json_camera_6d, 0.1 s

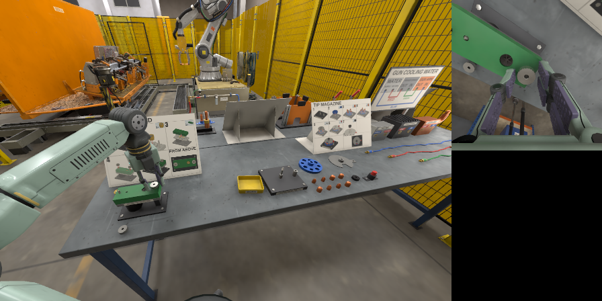R -266 119 555, 0 82 57, 72 -40 56, 35. Base. Camera 533, 0 -82 -57
{"arm": {"position": [-0.266, 0.119, 0.555], "rotation": [-0.690, -0.414, 0.594, 0.724, -0.396, 0.564], "gripper": 0.035}, "base": [0.000, 0.000, 0.000]}

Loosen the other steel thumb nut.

{"arm": {"position": [-0.266, 0.119, 0.555], "rotation": [-0.207, -0.562, 0.801, 0.978, -0.118, 0.171], "gripper": 0.035}, "base": [0.000, 0.000, 0.000]}
